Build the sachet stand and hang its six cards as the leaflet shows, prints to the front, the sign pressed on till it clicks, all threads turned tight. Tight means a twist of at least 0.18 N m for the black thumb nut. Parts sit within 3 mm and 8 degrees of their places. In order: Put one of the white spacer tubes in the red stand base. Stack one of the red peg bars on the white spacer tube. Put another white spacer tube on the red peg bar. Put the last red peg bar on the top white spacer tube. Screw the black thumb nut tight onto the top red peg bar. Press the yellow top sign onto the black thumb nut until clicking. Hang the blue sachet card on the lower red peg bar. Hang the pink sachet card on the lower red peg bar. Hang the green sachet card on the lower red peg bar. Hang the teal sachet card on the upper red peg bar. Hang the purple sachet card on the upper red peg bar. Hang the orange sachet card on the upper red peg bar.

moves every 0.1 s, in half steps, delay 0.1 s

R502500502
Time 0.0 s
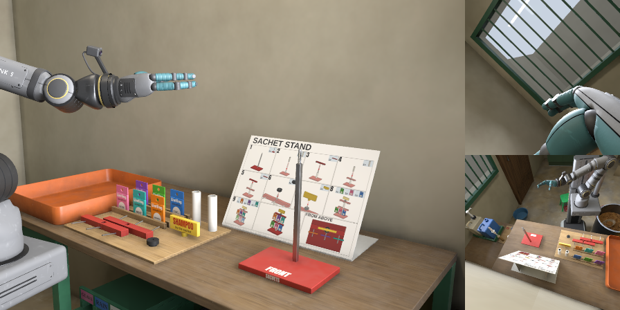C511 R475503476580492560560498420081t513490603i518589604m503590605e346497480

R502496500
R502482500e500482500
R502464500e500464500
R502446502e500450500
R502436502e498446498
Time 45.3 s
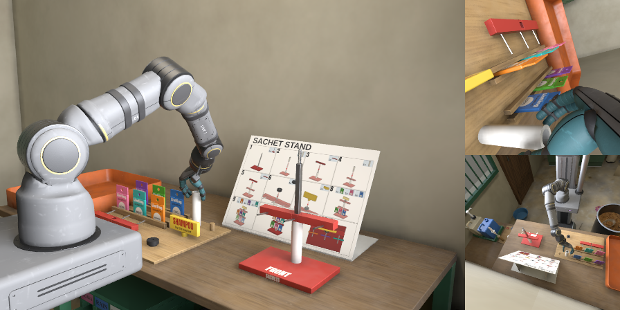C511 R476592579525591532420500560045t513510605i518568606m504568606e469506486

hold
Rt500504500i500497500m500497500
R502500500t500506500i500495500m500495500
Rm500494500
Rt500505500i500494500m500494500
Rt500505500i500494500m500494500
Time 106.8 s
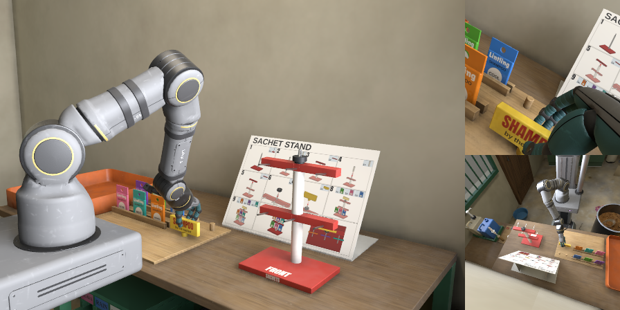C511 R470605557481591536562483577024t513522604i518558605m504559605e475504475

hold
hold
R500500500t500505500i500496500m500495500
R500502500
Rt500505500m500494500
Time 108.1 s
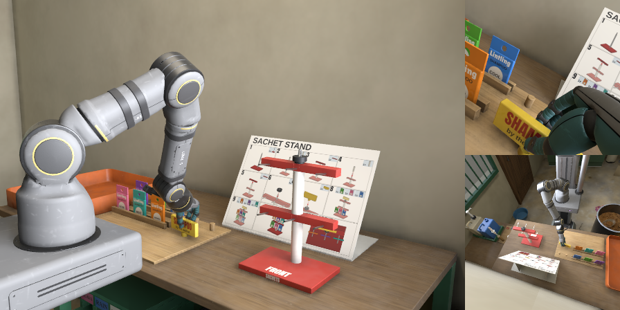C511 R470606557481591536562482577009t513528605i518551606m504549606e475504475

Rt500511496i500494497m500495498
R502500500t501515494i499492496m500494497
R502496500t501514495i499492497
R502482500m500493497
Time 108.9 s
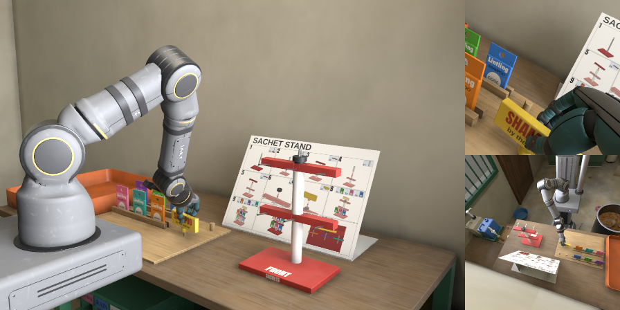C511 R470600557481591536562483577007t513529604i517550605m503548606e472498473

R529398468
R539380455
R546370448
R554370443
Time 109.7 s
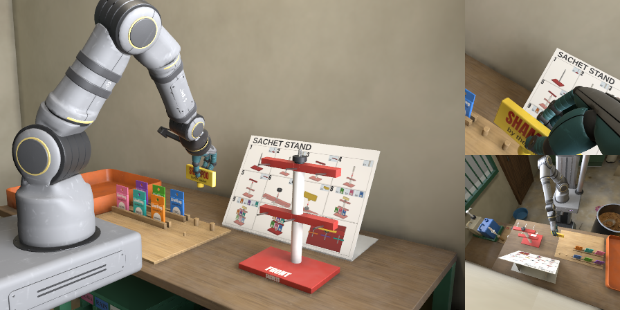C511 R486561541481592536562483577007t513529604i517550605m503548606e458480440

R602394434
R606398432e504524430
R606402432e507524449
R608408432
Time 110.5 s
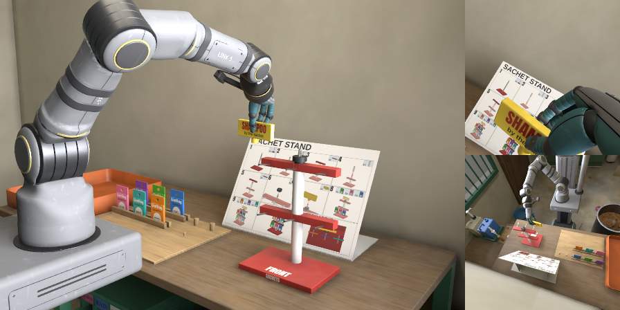C511 R522530519481591536561482577007t513529604i517550605m503548606e464489425

R609508459
R583520473
R557520484
R533514493
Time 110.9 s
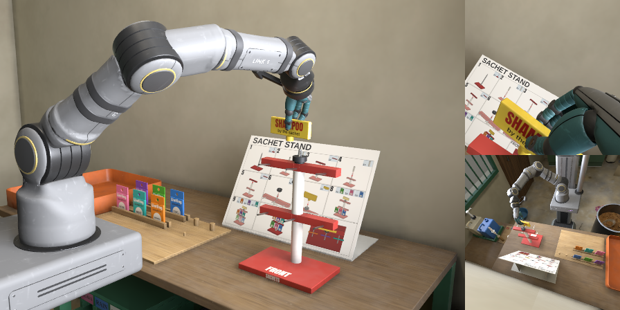C511 R539531512481591536561483577007t513529604i518550605m504548606e473497427

R515506496
hold
hold
hold
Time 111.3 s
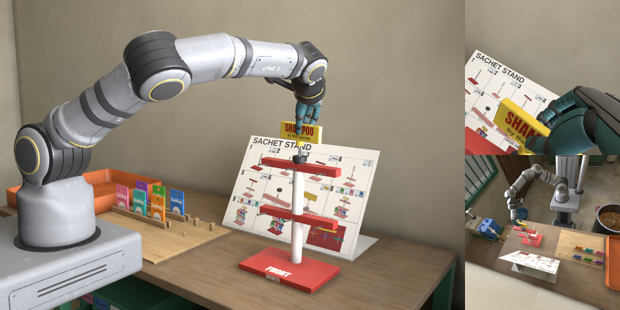C511 R542532511481591536561483577007t513529604i518550605m504548606e474498428

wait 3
R500498502
hold
hold
R500500502500498500500
R500502502498492500500
R501502504496488499500
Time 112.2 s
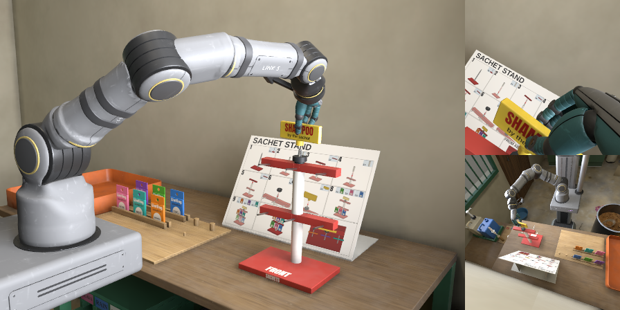C511 R542532512481592535560483578007t513529604i518550605m504548606e474498428

R502502502494486499500
R502504502494488501500
R502508502496490499500
R502510502
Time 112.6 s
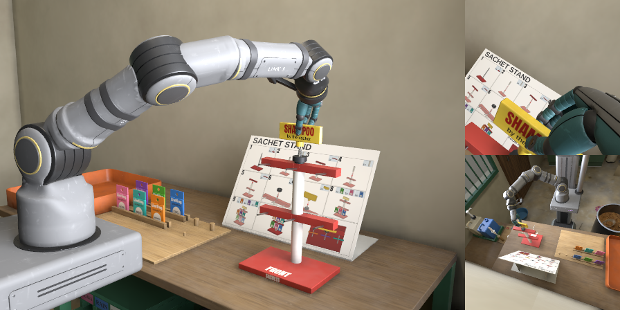C511 R542533512478593531554485583007t513529604i518550605m504548606e476500431

R500512502
R500514500
R500514500
R500514500
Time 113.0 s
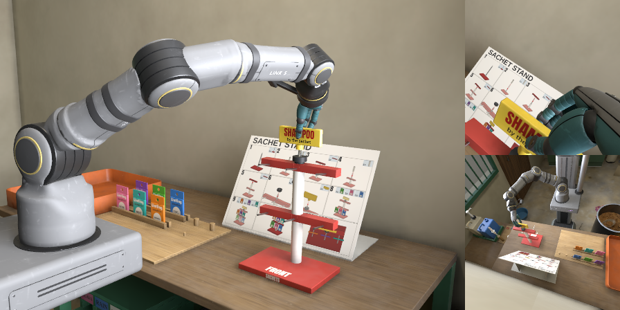C511 R542535512478593531553485583007t513529604i518550605m504548605e476501430

R500500500
hold
hold
hold
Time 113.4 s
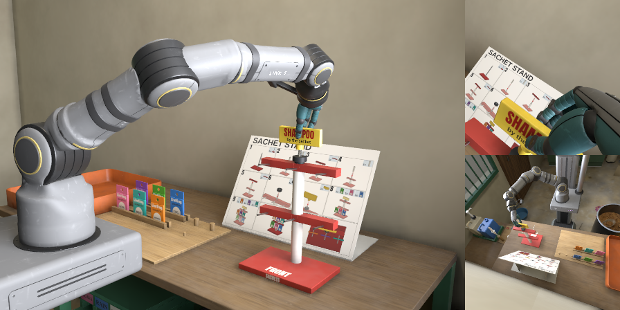C511 R542534512478593531553485583007t513530604i518550605m504548605e476500430

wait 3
R500492500
R500484500
R500484502
hold
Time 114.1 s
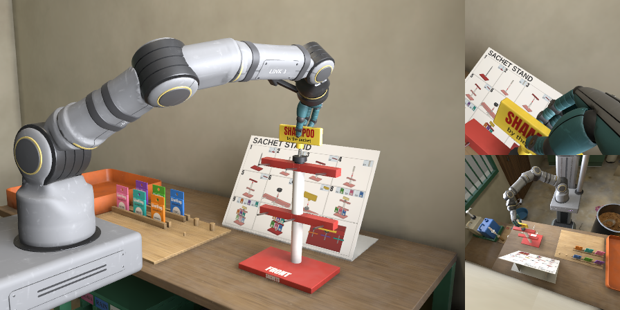C511 R542533512478593530553485583007t513530604i518550605m504548606e476500431

hold
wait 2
R502500498
R502504498502500502500
R502508498
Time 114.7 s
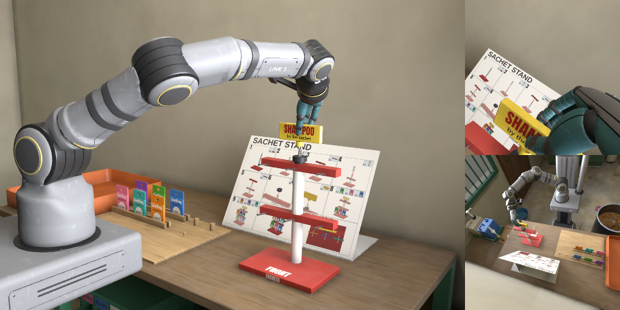C511 R542533512478593531553485583007t513530604i518550605m504548606e476500431

R502510498
R502512500
R500512500
R500512500
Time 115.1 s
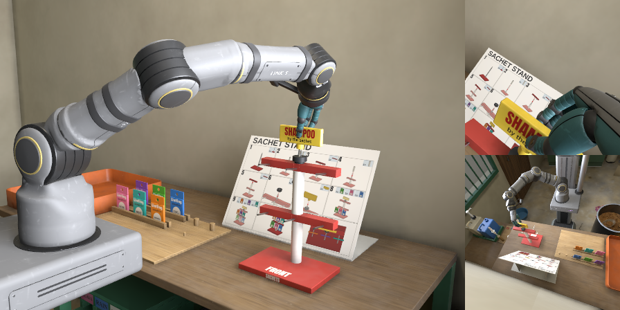C511 R543535512477592531553485583007t513530604i518550605m504548606e477501431

R500512500
R500512500
R500510502
hold
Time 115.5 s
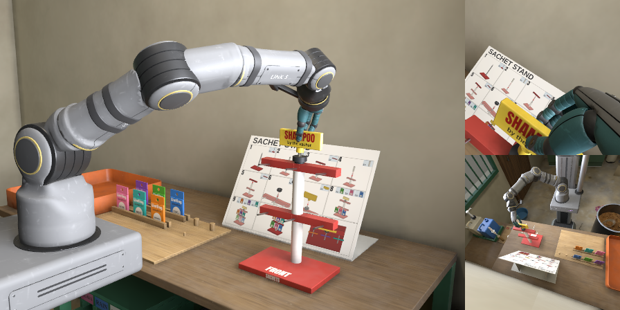C511 R543537512477592531553485583007t513530604i518550605m504548606e477501430

hold
hold
R500506500t500516494i500490497m500492497
R500512500t501526488i499483493m500489495
R500516500t502531484i499480491m501487493
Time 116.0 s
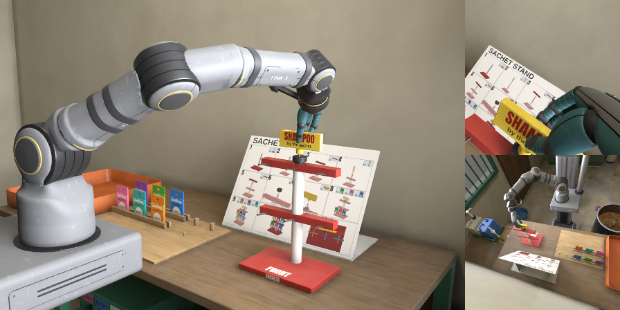C511 R543537512477592531553485583006t513530604i518550605m503548606e477502430

R500522500
R502526500
R502528502
R500528502t503530484i501480490m498487494
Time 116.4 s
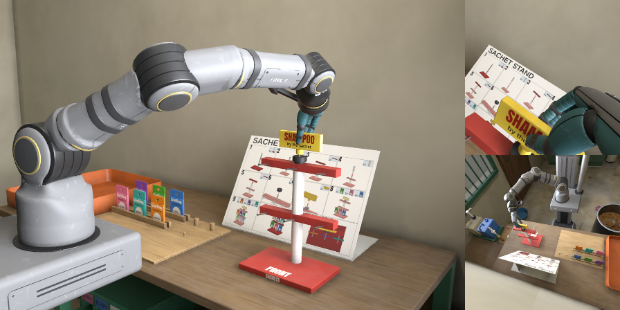C511 R543538511478592532553484583005t514531604i516550605m506548605e477502430

hold
hold
hold
R502518502t502526487i501482492m500488495
R502512502t501523489i501483493m500489495
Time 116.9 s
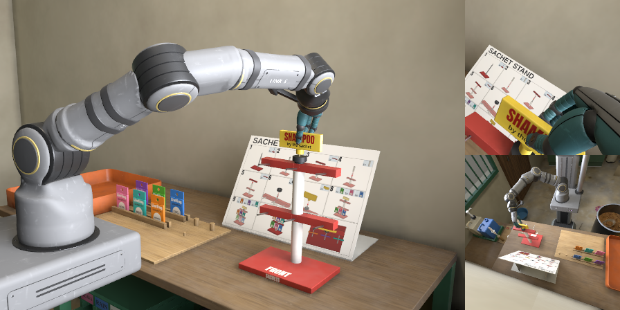C511 R542538511478592532553484583005t515532603i517550605m503549605e477502429

R501504504t501521491i499484494m500490496
R497496504t500520491i497486494
R499490504t500519492i498486495m501491496
R499486504
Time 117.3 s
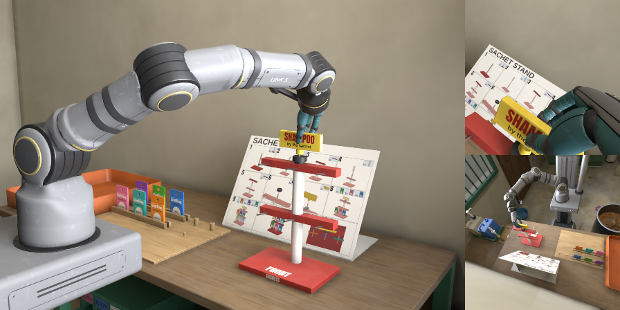C511 R543538511477592531553485583006t515531604i518551605m502549606e477502430

Rt501519492i499487495
R500488502t501519492
hold
Rt501519492i500489495m501492496
Ri500489496
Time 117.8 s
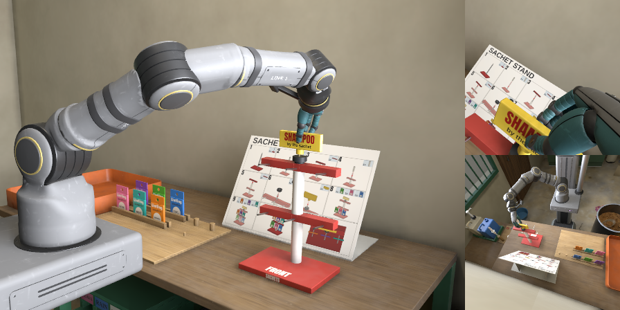C511 R543537512477592531553485583006t514529604i517550605m503548606e477501430

hold
Rt501510497i500495499m500496499
R500490500t500501500i499500500m499500500
Rt500499500i500501500m500501500
Rt500499499i500502499m500502499
Rt500499499i500502499m500503499
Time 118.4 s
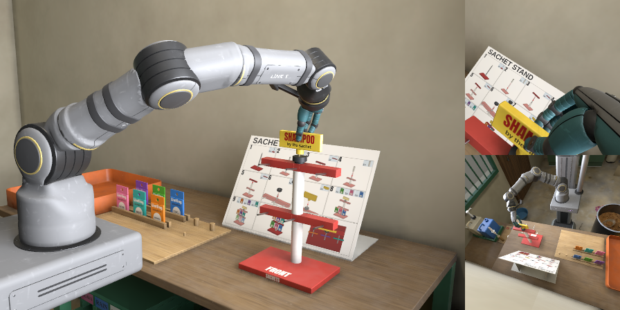C511 R543535512478592531553485583010t514527605i517551605m503549606e477501430

Rt500498500i500503500m500503500
Rt500493500i500509501m500510500
R500500500i500507501
Ri501504500
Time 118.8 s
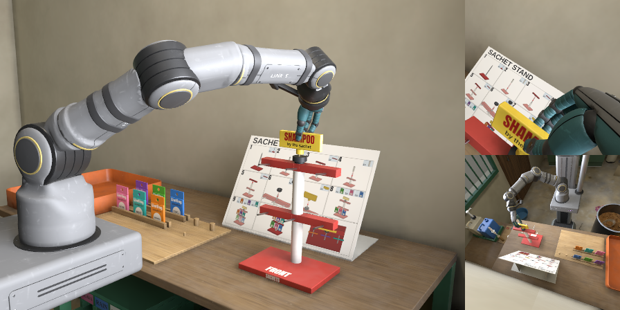C511 R543536512477592531553485583020t513523604i517557605m503555606e477501430

Rt499499500i501499500m501500500
R503488496t499495500i500504500m500504500
R505470491t499490500i500510500m500510500
R496462497497494495500t500485500i500515500m500515500
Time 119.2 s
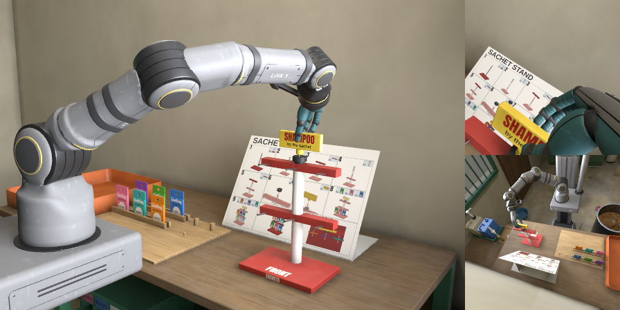C511 R543535511477592531553485583030t513518604i518560606m503560606e477501431

R480468511493488489500t500483500i500517500m500517500
R452490540491476481500t500487500
R424516564486468474500
R403538583484460468500e487478506
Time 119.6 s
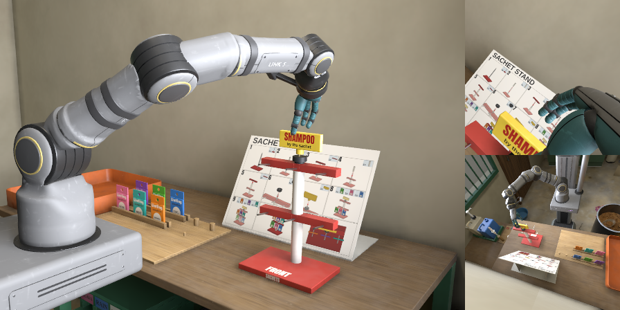C511 R539531514482595526545485588065t512501605i518578606m503578606e475497432

R392554594485456464500
R387560597487454462500
R385566597489454460500
R386570595492454458500
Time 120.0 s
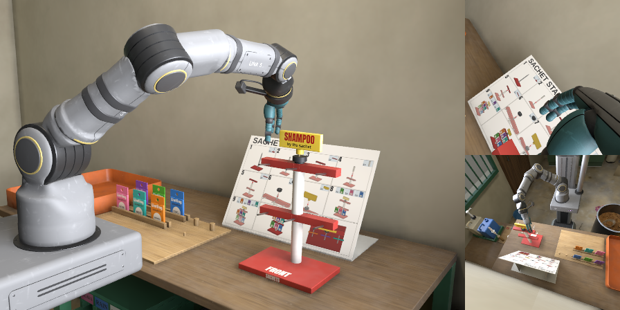C511 R521540529497599515518486597068t512499604i518579606m503579606e473493435

R386572593494454459500
R388574591498454459500
R388574591500456460500
R390578590504456460500
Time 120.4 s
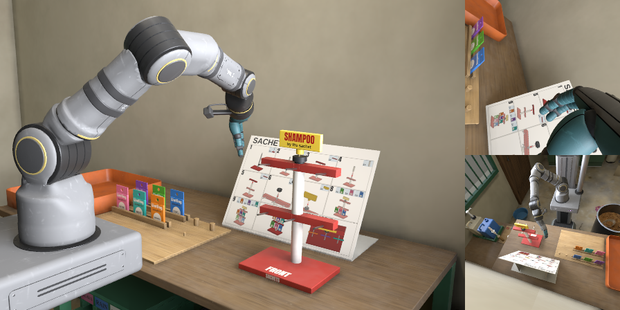C511 R503552545518597513488488599068t512499604i518579606m503579606e472491443

R391578588506456460500
R391580586508456461500
R391582586509458463500
R393586586511458463500
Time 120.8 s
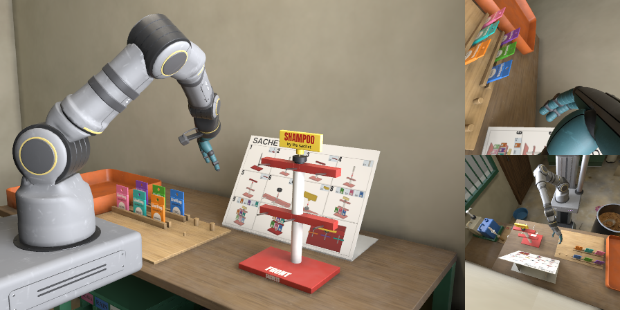C511 R485566560536591523461492592068t512499604i518579606m503579606e468488460

R395586584513458463500
R398584581515458464500
R402582577517460466500
R416576569516464470500
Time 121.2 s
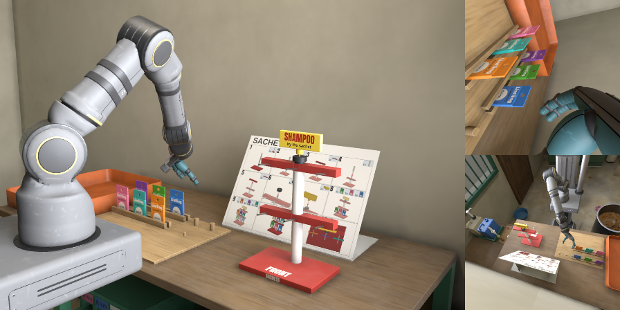C511 R467580575545580540439495579068t512499604i518579606m503579606e456489483

R429570559514468474500
R445554543511476479500
R459540531508484487500
R475522519505490493500
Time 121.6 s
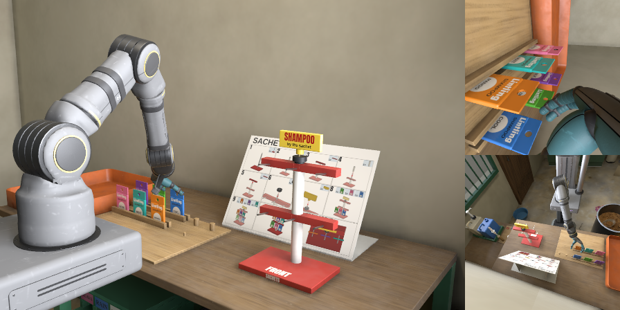C511 R455591585548569554426500567068t512499604i518579606m503579606e450496495

R489512509
hold
hold
hold
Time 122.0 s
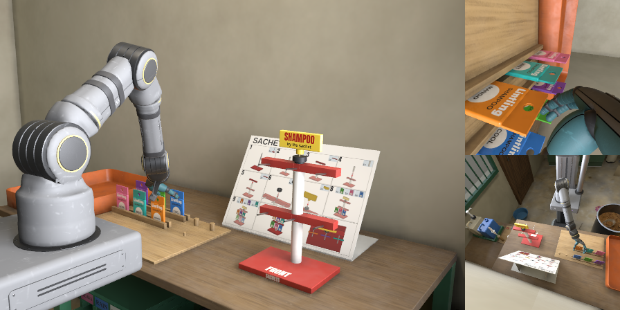C511 R453593586548567557423500564068t512499604i518579606m503579606e449498496

hold
hold
R502498498
R503498496
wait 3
R507506505
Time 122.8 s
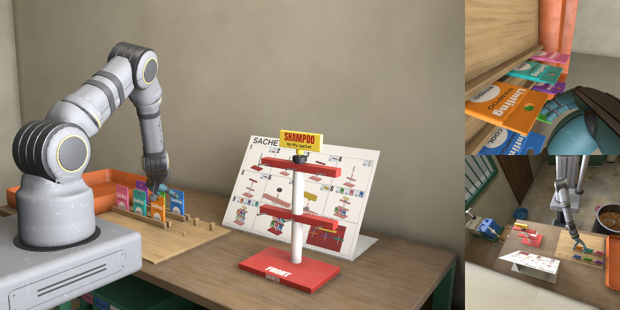C511 R453593586548567557424500564068t512499604i518579606m503579606e450498496

R512512512
R518518517
R520522519
R519524521
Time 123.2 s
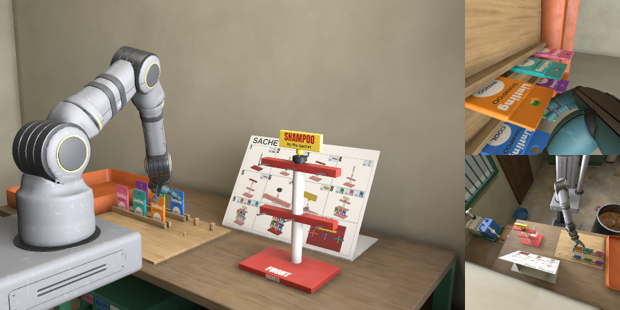C511 R455596589548567557423500564068t512499604i518579606m503579606e451501498

R519524521
R519524521
R518522519
R512514512
